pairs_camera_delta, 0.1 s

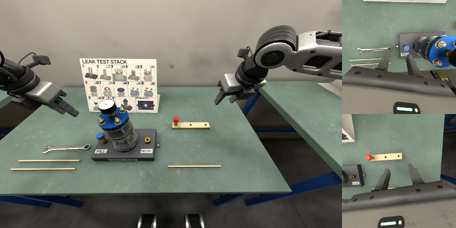R 200 -51 424, -5 40 92, 99 -12 10, 49. L -346 -8 383, 6 51 86, 97 18 -18, 42. Base. Head 0 46. Camera 1300, 0 -70 -72

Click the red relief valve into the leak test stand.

R: position x=-55 y=+11 z=+37 rotation rx=+3.0 ry=-5.6 rz=-4.3 | L: position x=-25 y=-36 z=-35 rotation rx=-1.0 ry=-10.8 rz=-11.1 | head pan=+0.1 tilt=+0.0
